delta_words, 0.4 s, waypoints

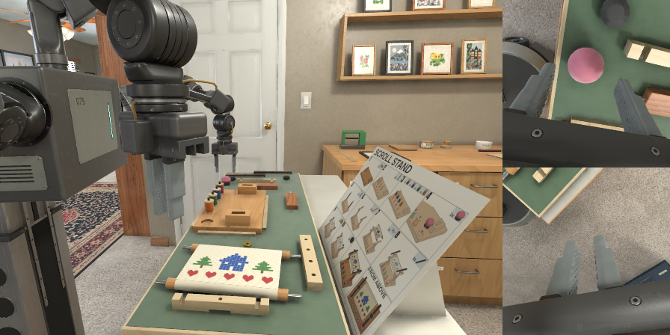R -110 135 336, -1 100 0, 82 0 -57, 18. L -119 309 1202, 0 100 0, 100 0 -9, 65. Base. Camera 399, 0 24 97, 100 1 0

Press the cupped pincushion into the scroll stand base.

R right 0 L down 23 near 2 tipaway 0 B500500500
